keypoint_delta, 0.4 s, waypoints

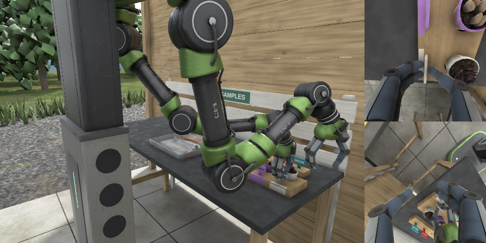R 450 322 690, 0 100 0, -100 0 1, 50, tips 0 -34 145, 12 33 146, -12 33 146. L 394 449 862, -3 100 -3, 84 4 54, 7, tips 0 13 145, 12 -11 146, -12 -10 147. Base. Camera 1320, 0 25 97, 100 1 0

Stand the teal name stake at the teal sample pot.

R500500500505500500496501499t500500500i500499500m500499500 L499499500504500504495500498t500502500i500498500m500495500 B500500500
